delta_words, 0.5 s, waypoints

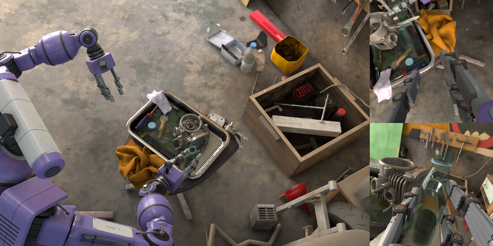R 166 1598 808, 64 16 75, 76 -1 -64, 45. L -158 1505 1042, 41 75 -52, -79 0 -61, 44. Camera 2062, 8 85 52, 100 -9 0

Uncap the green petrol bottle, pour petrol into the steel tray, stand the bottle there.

R right 0 tipaway 0 close 6 L right 0
